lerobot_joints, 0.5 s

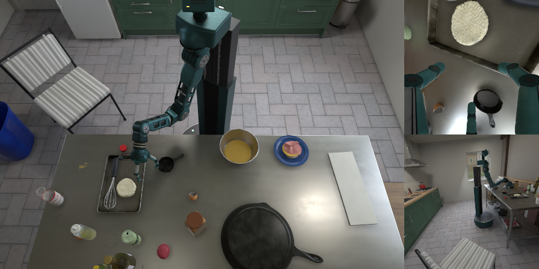R joints 13 19 104 30 -73 156, 581 -25 996, 27 17 -95, -91 -28 -30, 115, tips 0 -65 153, 57 33 153, -57 33 153. Torso joints 756. Base. Camera 830 527 2306, -39 -27 -88, -53 85 -2
{"j1.pos": 12.5, "j2.pos": 19.4, "j3.pos": 103.5, "j4.pos": 29.7, "j5.pos": -72.6, "j6.pos": 155.7, "grip.pos": 78, "thumb_x.pos": 0.0, "thumb_y.pos": -65.4, "thumb_z.pos": 152.9, "index_x.pos": 56.9, "index_y.pos": 32.9, "index_z.pos": 152.7, "middle_x.pos": -57.1, "middle_y.pos": 33.0, "middle_z.pos": 152.6, "t1.pos": 756.5, "forward.pos": 0.0, "left.pos": 0.0, "turn_left.pos": 0.0}

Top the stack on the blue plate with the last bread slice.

{"j1.pos": 12.2, "j2.pos": 40.3, "j3.pos": 69.8, "j4.pos": 21.8, "j5.pos": -63.7, "j6.pos": 153.5, "grip.pos": 78, "thumb_x.pos": 0.0, "thumb_y.pos": -65.0, "thumb_z.pos": 152.8, "index_x.pos": 57.5, "index_y.pos": 32.7, "index_z.pos": 152.6, "middle_x.pos": -57.5, "middle_y.pos": 32.7, "middle_z.pos": 152.6, "t1.pos": 756.4, "forward.pos": 0.0, "left.pos": 0.0, "turn_left.pos": 0.0}
